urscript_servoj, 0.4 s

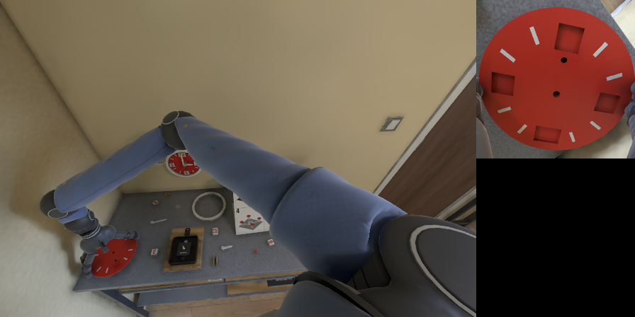R joints 86 -8 -113 79 -67 0 70, 680 267 43, 0 0 -100, -31 95 0, 152, tips 0 -99 172, 15 99 173, -15 99 172. Torso joints 796. Base. Camera 133 -42 842, 67 -38 -63, -49 -87 0
servoj([1.5087, -0.1391, -1.9808, 1.3813, -1.1648, 0.0087, 1.2259])
rq_move(0)
set_thumb([0.000, -0.099, 0.172])
set_index([0.015, 0.099, 0.173])
set_middle([-0.015, 0.099, 0.172])
set_torso([0.796])
set_base([0.000, 0.000, 0.0000])

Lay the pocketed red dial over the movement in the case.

servoj([1.5480, -0.0100, -1.9384, 1.5996, -1.2043, -0.0356, 1.4408])
set_thumb([0.000, -0.080, 0.180])
set_index([0.015, 0.082, 0.180])
set_middle([-0.015, 0.087, 0.177])
